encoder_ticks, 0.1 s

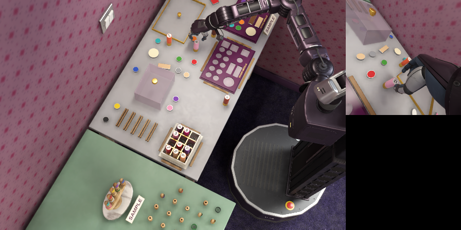R joints 94 67 -97 96 -106 53 -150, 553 -317 111, 0 0 -100, 100 9 0, 23, tips 13 15 104, 12 64 105, 5 37 63, -8 34 55, -18 33 50. Torso joints 547. Base. Camera 474 688 1801, 6 -35 -94, -98 -21 2
3119,2815,945,3142,841,2655,337,23,13,15,104,12,64,105,5,37,63,-8,34,55,-18,33,50,547,0,0,2048

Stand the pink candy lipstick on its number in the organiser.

3115,2818,944,3142,833,2647,339,23,13,15,104,12,64,105,5,37,62,-8,34,55,-17,33,50,547,0,0,2048
